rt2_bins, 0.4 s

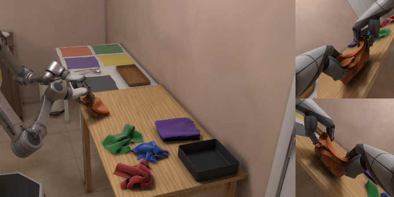R 567 -25 875, 41 18 -89, 82 36 45, 4, tips 18 44 133, 25 63 136, 6 64 136, -11 58 132. L 562 100 874, 41 -19 -89, -81 38 -45, 5, tips 17 -42 133, 24 -63 135, 6 -64 136, -12 -59 132. Base. Camera 461 -1726 1747, 23 87 -44, 97 -24 4

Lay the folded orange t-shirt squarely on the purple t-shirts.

0 146 126 153 126 133 131 255 128 128 128 128 128 128 128 128 128 128 128 128 146 126 153 130 134 127 255 128 128 128 128 128 128 128 128 128 128 128 128 128 128 128
